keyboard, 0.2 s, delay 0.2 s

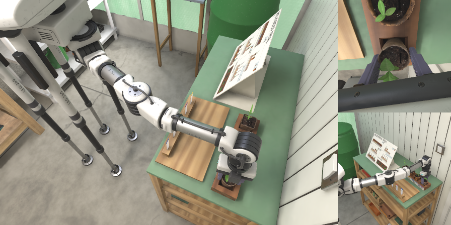R 175 736 220, -2 100 -7, 96 0 -29, 56. Base. Camera 802, -4 82 57, 100 5 0

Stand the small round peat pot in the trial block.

> f1 e1 z12
